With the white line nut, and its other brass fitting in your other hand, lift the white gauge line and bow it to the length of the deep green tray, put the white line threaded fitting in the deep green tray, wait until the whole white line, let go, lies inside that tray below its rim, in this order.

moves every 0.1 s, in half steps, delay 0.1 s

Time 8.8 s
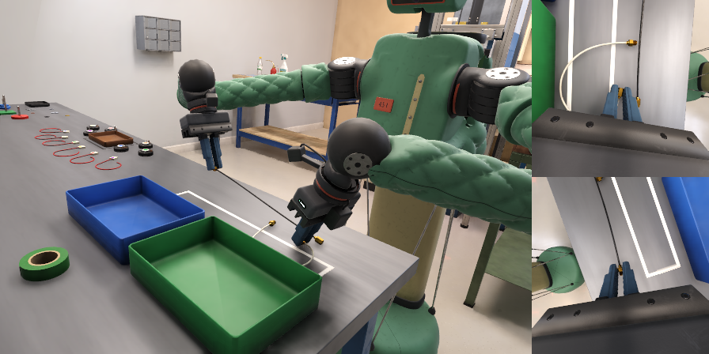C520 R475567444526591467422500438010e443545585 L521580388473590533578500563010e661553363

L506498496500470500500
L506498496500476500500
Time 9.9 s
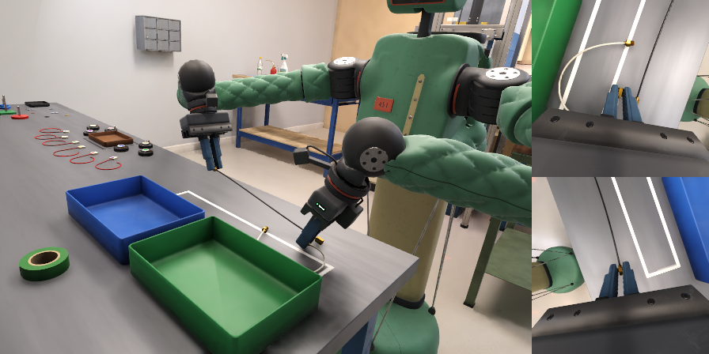C520 R475568444526591467422500438010e443545585 L523580387465590526559500581010e666553363

R496556505
R499546504
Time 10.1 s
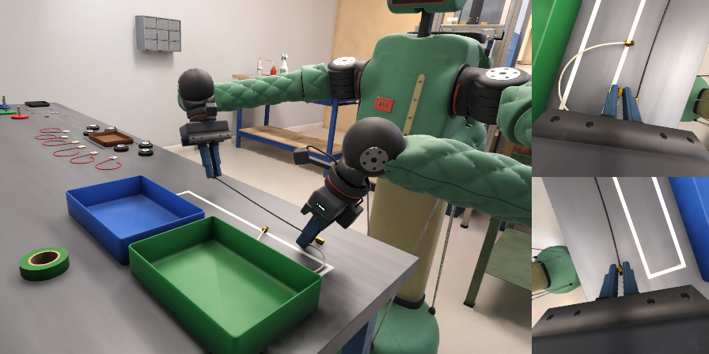C520 R474574445526591467422500438010e443547586 L523580387465590526559500581010e666553363

R501528503
hold
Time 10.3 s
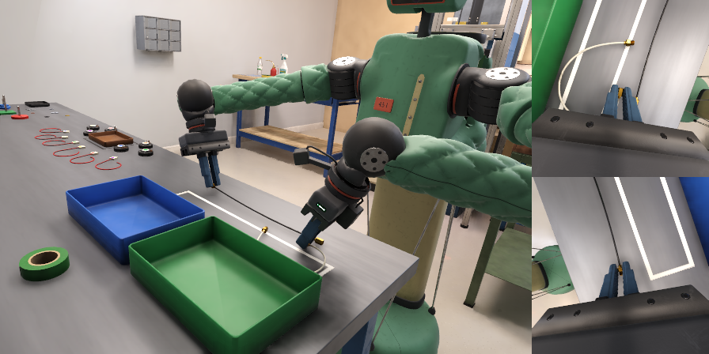C520 R474580445526591467422500438010e444549587 L523580387465590525558500581010e666553363

R504502501
hold
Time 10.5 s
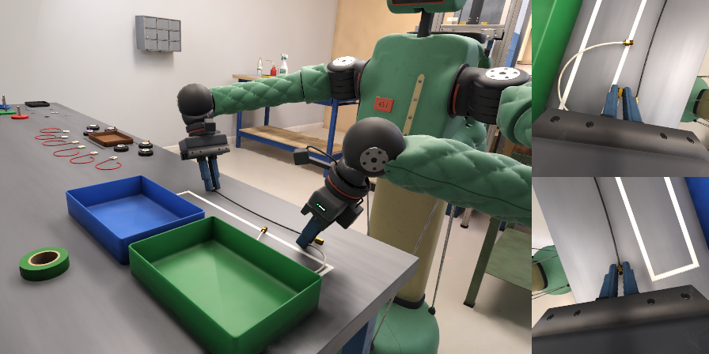C520 R474581445526591467422500438009e444550588 L523580387465590525558500581010e666553363

hold
hold
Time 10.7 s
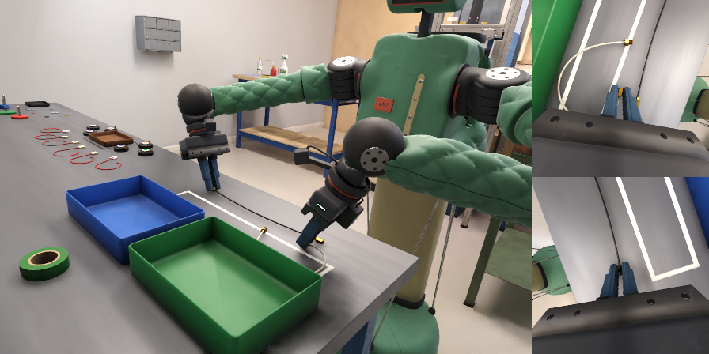C520 R474581445526591467422500438009e444550588 L523580387465590525558500581010e666553363

hold
R502498501500500500517
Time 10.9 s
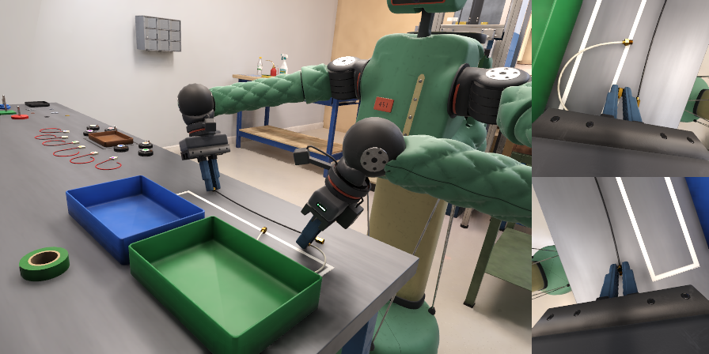C520 R474581445526591467422500438009e444550587 L523580387465590525558500581010e666553363

hold
hold
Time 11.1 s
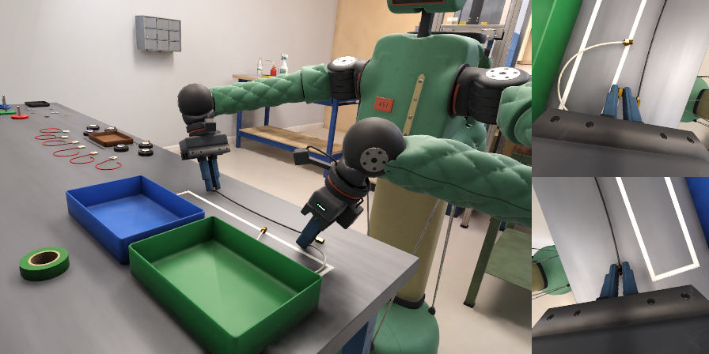C520 R474581445526591467422500438012e444550587 L523580387465590525558500581010e666553363

hold
hold
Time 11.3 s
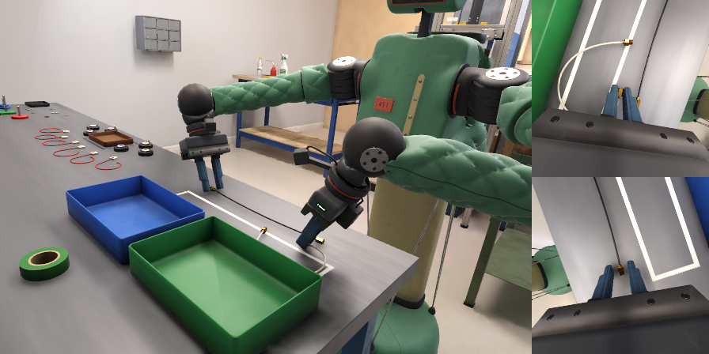C520 R474581445526591467422500438026e444550588 L523580387465590525558500581010e666553363

R501478498
R503452497500502500500
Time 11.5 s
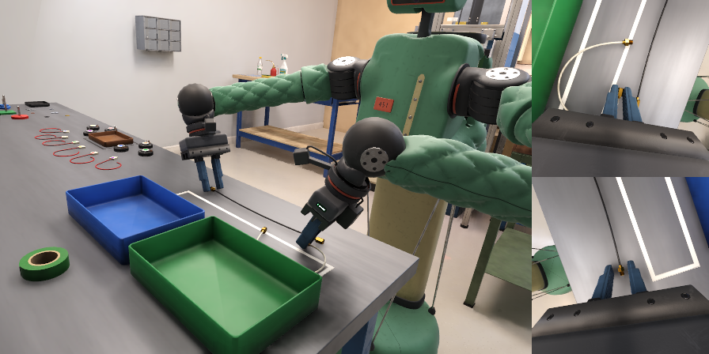C520 R474581445526591467422500438026e444550587 L523580387465590525558500581010e666553363

R507436492502510501500
R511442487504522501503
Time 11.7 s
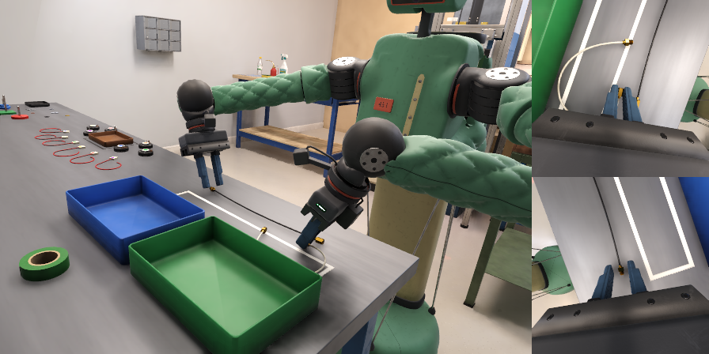C520 R474577445526591467421500438026e444549587 L523580387465590525558500581010e666553363

R514450477504530501500
R519460469504534501507
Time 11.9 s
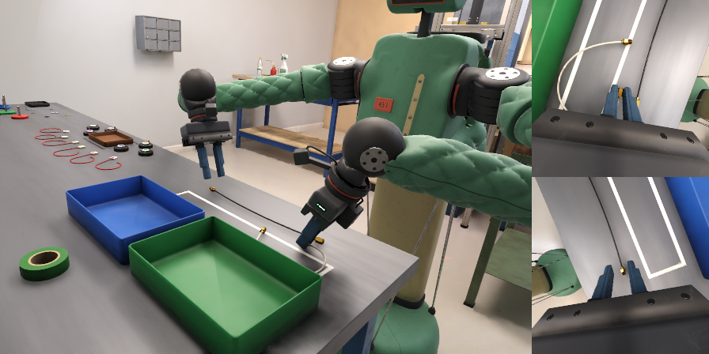C520 R475571443524591466417500444026e443546584 L523580387465590525558500581010e666553363

R528466457503536503500
R535472449503536503505
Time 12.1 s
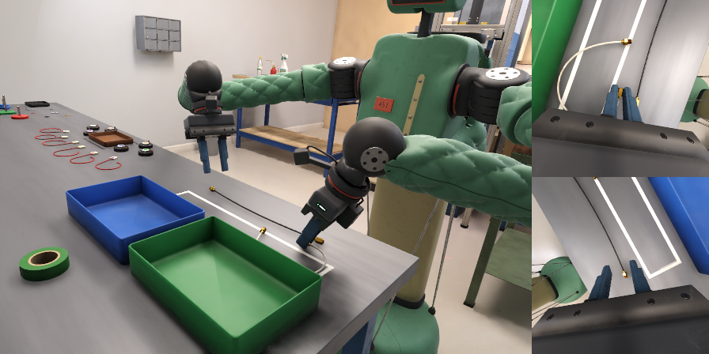C520 R477567440519592465411501454033e443545580 L523580387465590525558500581010e666553363

R543476439501536503500e503490412
R549482432499536502500
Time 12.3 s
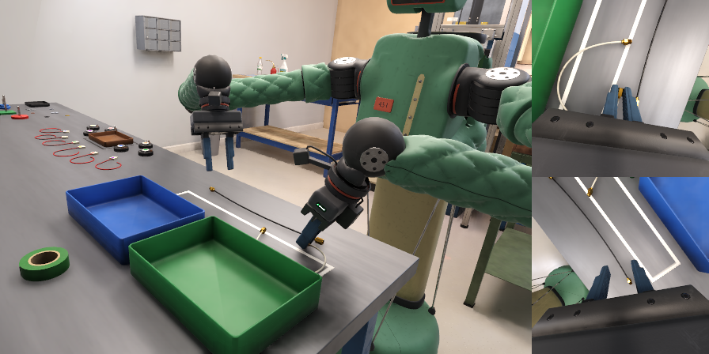C520 R480564435513592464406500466038e443544574 L523580387465590525558500581010e666553363

R554486424499536502500
R555492422499536502500
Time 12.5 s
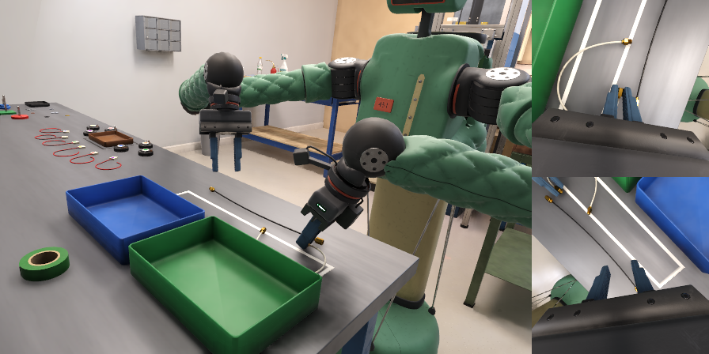C520 R484563428508592463402500479038e443542565 L523580387465590525558500581010e666553363

R556494420497536501500
R553496421496534501503
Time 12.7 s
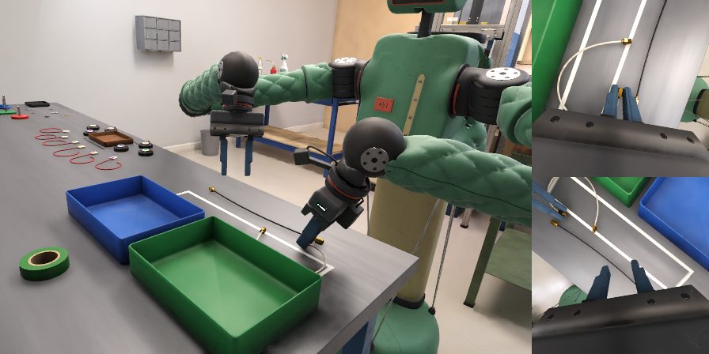C520 R490562419503592462400500492038e444542554 L523580387465590525558500581010e666553363

R554500424496534501500
R550504429496536501500 Le492498499
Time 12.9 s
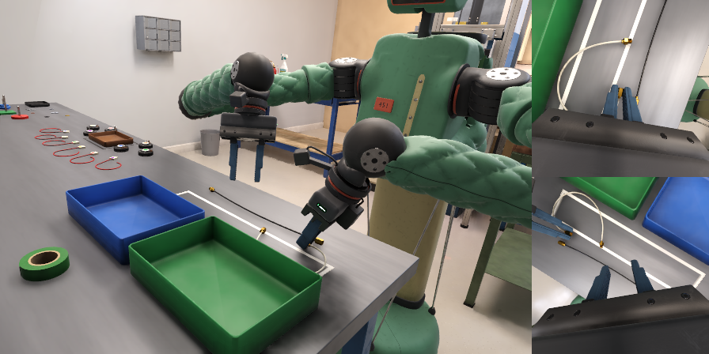C520 R495562411498592461400500504038e447543544 L523580386465590525558500581010e666553363

R539506444494534500500
R527508459493530502500
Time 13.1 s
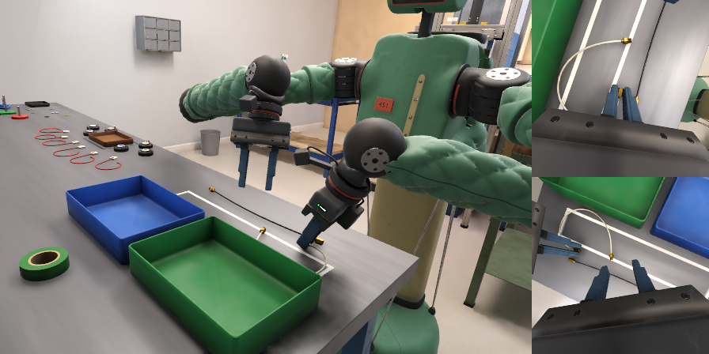C520 R501563403493592460401500517041e450543534 L523580386465590525558500581010e666552363

R516508478493524502500
R507504492496518501500
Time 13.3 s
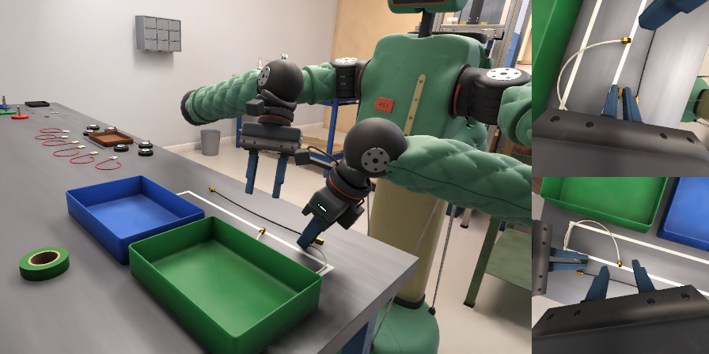C520 R504564398488591460404500528041e452544528 L523580386465590525558500581010e666552363

R502502501498510499500
R500498500498504499500
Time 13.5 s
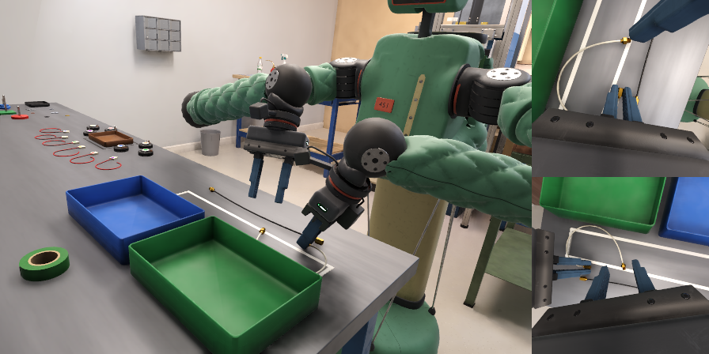C520 R505565397485590459406500534041e453545526 L523580386465590525558500581010e666552363

hold
hold
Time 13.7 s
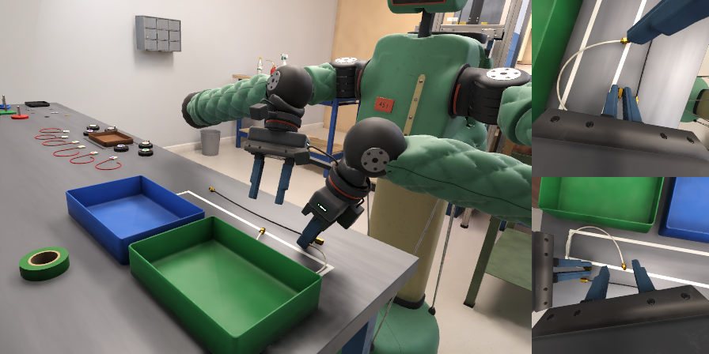C520 R505565396485590459407500536041e453545526 L523580386465590525558500581010e666552363

R501498504
hold
hold
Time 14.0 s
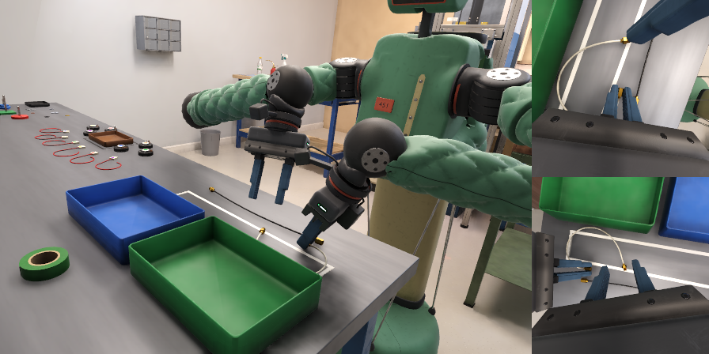C520 R505565396485590459407500536041e453545526 L523580386465590525558500581010e666552363

R498498506
hold
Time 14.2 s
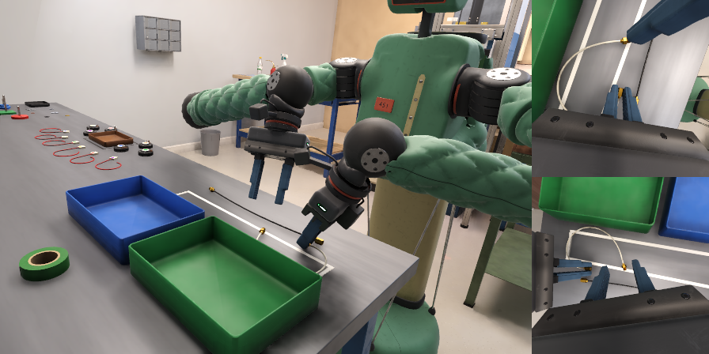C520 R505565396485590459407500536041e453545526 L523580386465590525558500581010e666552363

R500496506
R501496504
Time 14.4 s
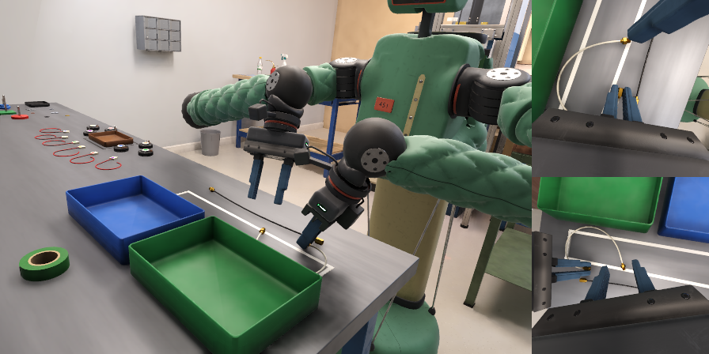C520 R504565397485590459407500536041e453545527 L523580386465590525558500581010e666552363

hold
R499500502500500500487
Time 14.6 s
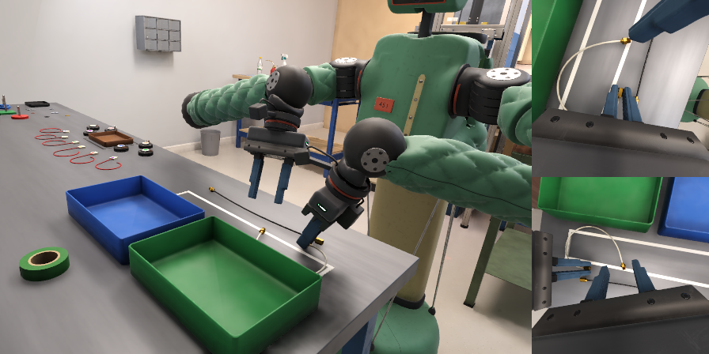C520 R504565397485590459407500536041e453545527 L523580386465590525558500581010e666552363

R500514500500498500500
R498530499500496500500
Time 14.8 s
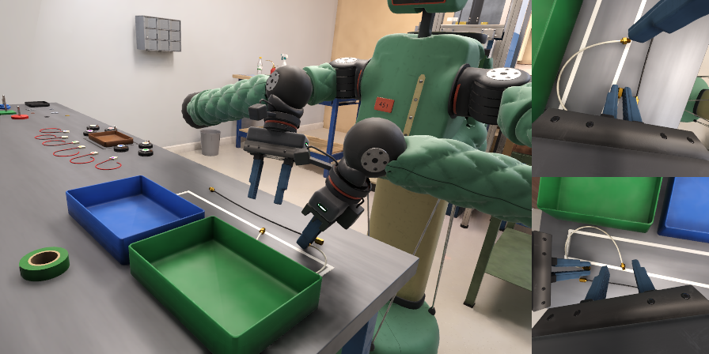C520 R504565397485590459407500536041e453545527 L523580386465590525558500581010e666552363

R498546499500494500500
R498552499499492502500
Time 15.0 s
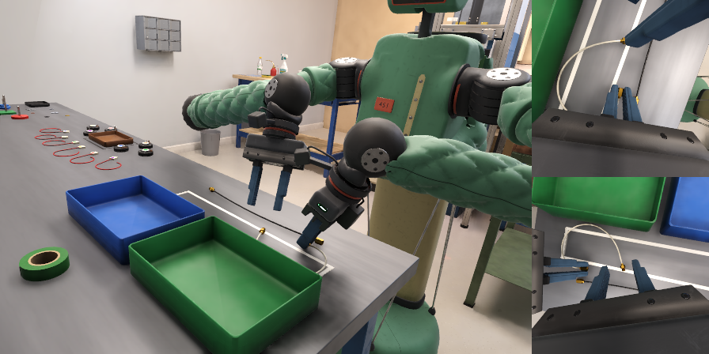C520 R504570397485590459406500534041e453547527 L523580386465590525558500581010e666552363

R499548502
R499536502
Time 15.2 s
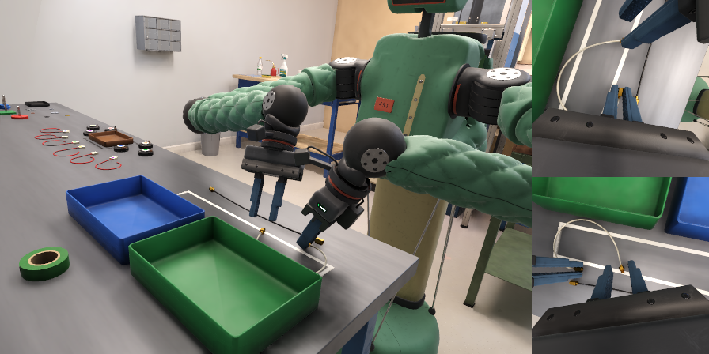C520 R504574396486590458405500532028e454550528 L523580386465590525558500581010e666552363

R499522502
R499514502
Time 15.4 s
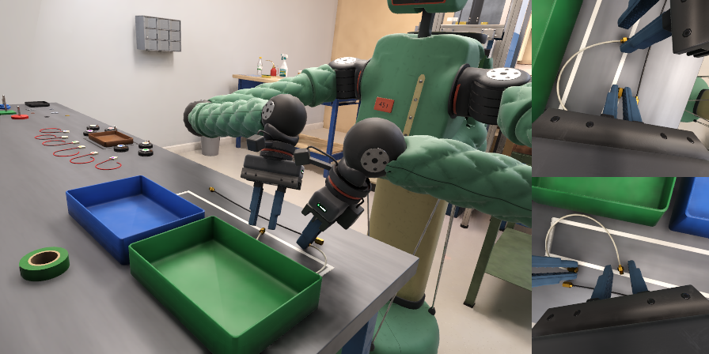C520 R504579396486590458405500531028e454552529 L523580386465590525558500581010e666552363

R501508503
hold
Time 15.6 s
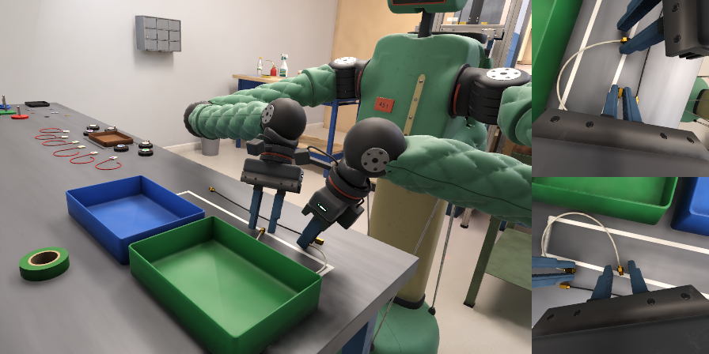C520 R504581396486590458405500531028e454553529 L523580386465590525558500581010e666552363

R501498503500498500500
hold
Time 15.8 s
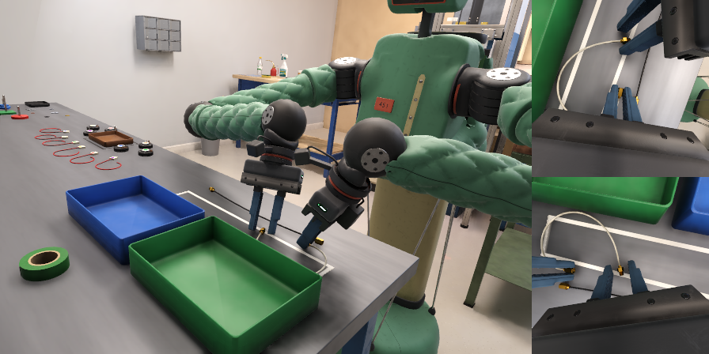C520 R504581396486590458405500531028e454553529 L523580386465590525558500581010e666552363

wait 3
R499496502
hold
R500496500
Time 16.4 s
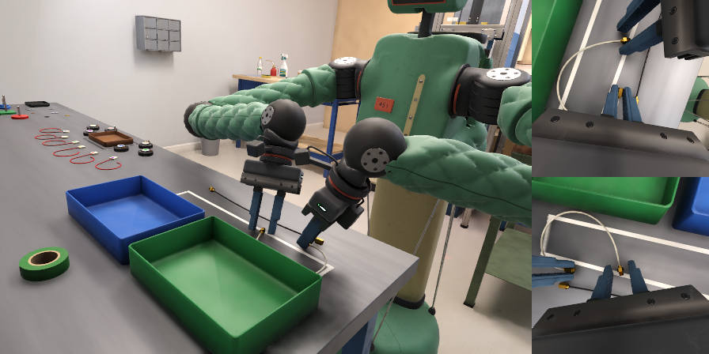C520 R504581396486590458405500530028e454553529 L523580386465590525558500581010e666552363

hold
hold
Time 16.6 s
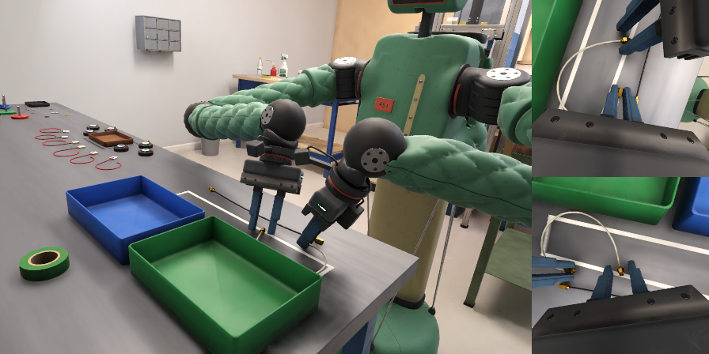C520 R504581396486590458405500530028e454553529 L523580386465590525558500581010e666552363

hold
R501498504500500500494
R501500504500500500472
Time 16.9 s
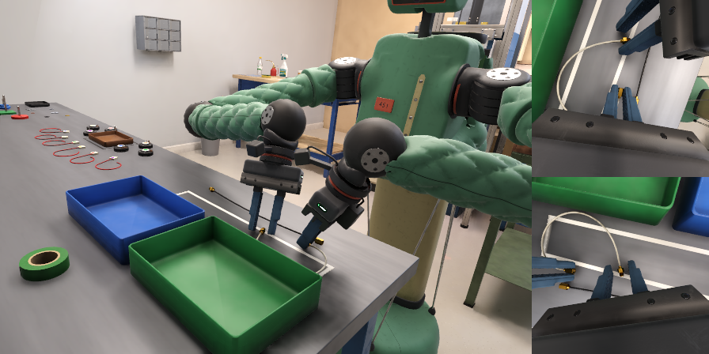C520 R504581396486590458405500530028e454553529 L523580386465590525558500581010e666552363

hold
hold
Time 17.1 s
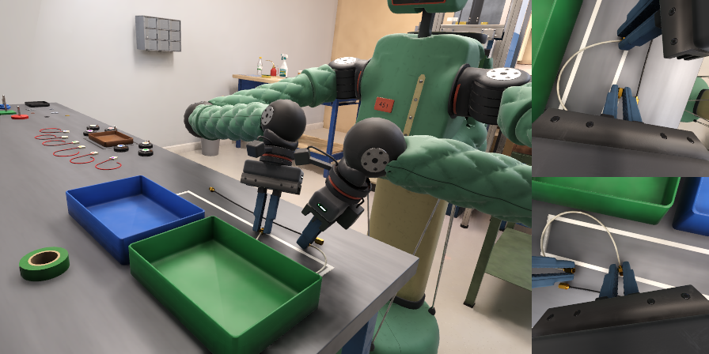C520 R504581396486590458405500530010e454553529 L523580386465590525558500581010e666552363

hold
R499496502 L499494502
R499482502 L499482502
R499460502e499482491 L499464504497500501500
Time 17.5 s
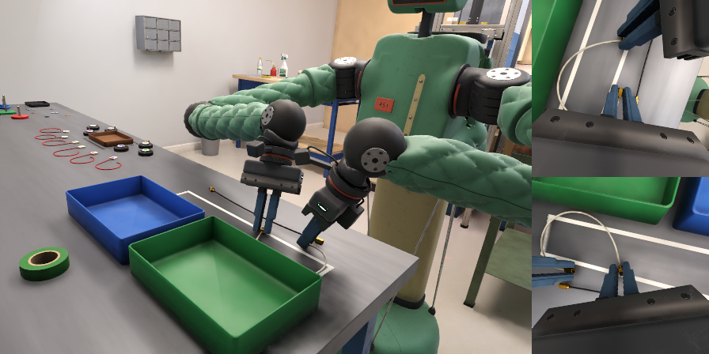C520 R504581396486590458405500530010e454553529 L523580386465590525558500581010e666552363

R501434503498500499500e495466490 L501440504
R500418500e497462484 L499422502
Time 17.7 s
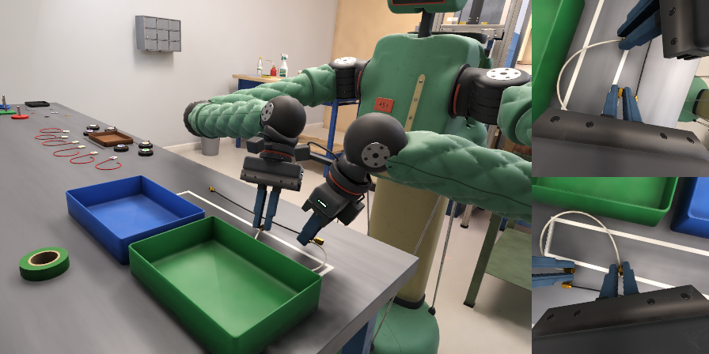C520 R504578396486590458405500530010e454551529 L523577386465590525558500581010e666551363

R493408491 L493412491500502500500
R483406477 L482410479
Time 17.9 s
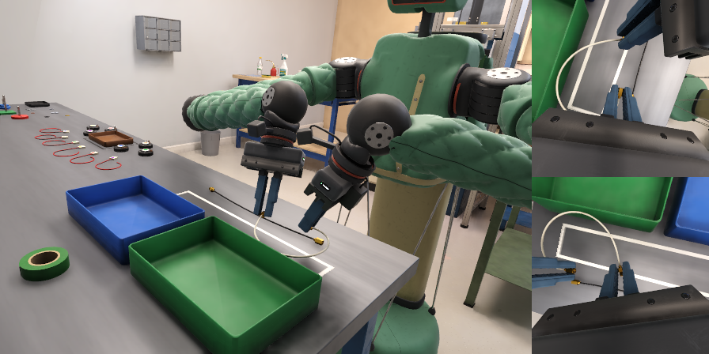C520 R504570396486589457405500530010e453547528 L523569386465590524558501581010e665548362

R465424454 L465428456500504500500
R448446435 L450448436500506500500
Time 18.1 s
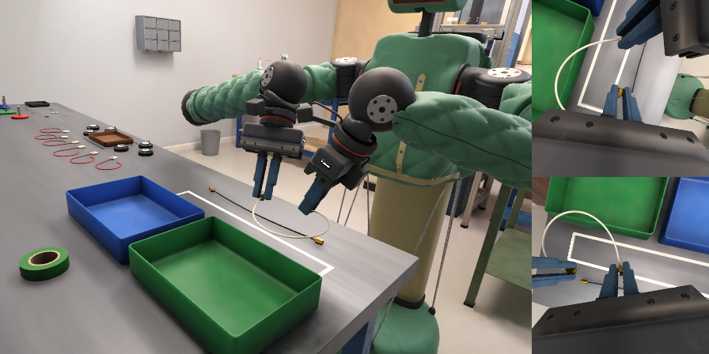C520 R502561394487590458405500530010e453542525 L521561384465590525559501581010e662544361

R440476424 L442476423500510500500
R439488421500498500500 L440488422500512500500
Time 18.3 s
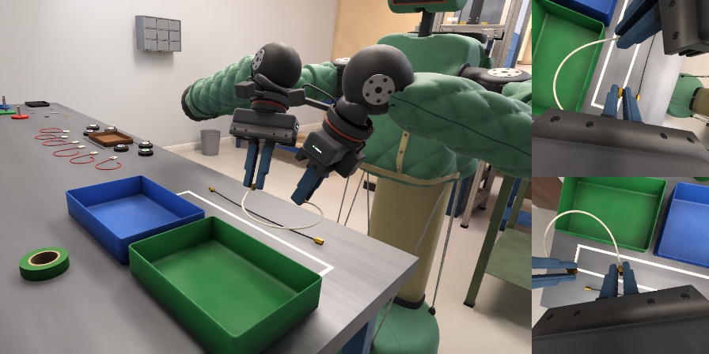C520 R497555387487590458405500530010e454538521 L516555378466590526561500579010e656541361

R444494425 L445496428498514499500
R449494433 L448494435497514501500
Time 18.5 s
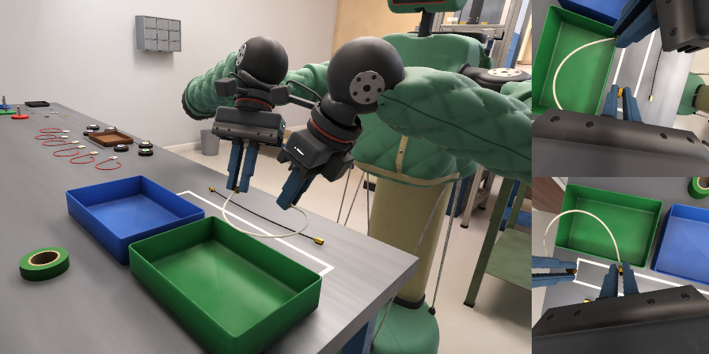C520 R491554378487590459405500530010e456536516 L510554369467590528564499577010e649540361

R460496450 L462496451497510501500
R470496464497500501500 L472496465497506501500
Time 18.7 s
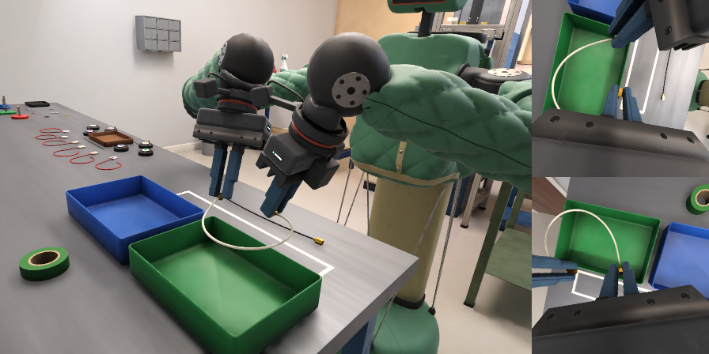C520 R485554371488590459404500529010e458535512 L505554362469590530568500573010e643539362

R485496482 L487496483497504501500
L495496496
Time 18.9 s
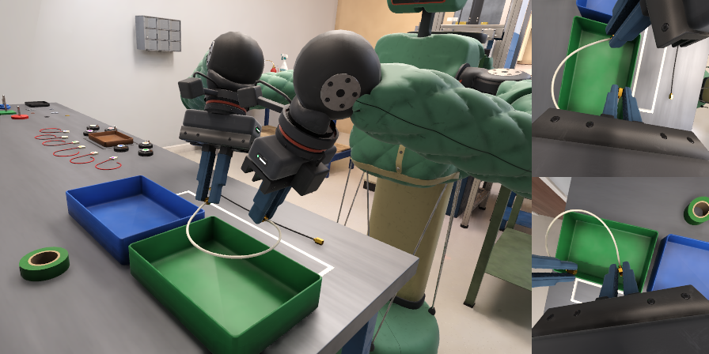C520 R482554366488590458404500529010e460534509 L501554358469590530570500571010e639538362

hold
hold
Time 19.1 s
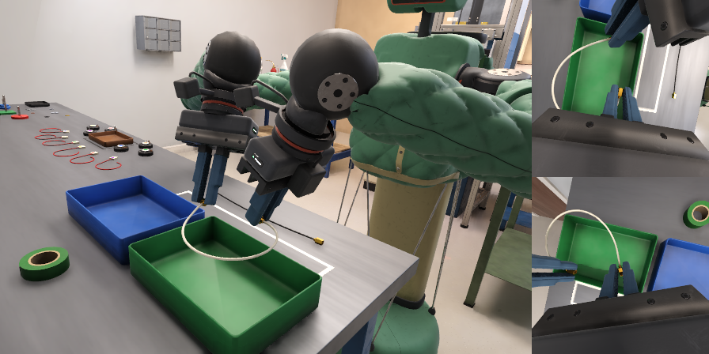C520 R481554366487590458404500529010e460534509 L501554357469590530571501571010e638538362

hold
hold
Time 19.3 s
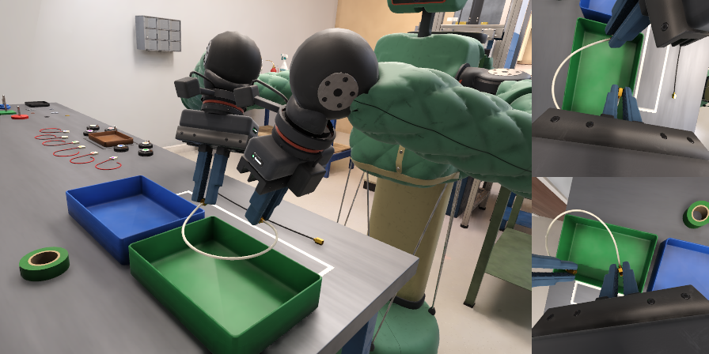C520 R481554366487590458404500529010e460534509 L501554357469590530571501571010e638538362

L499498504
L498496506
hold
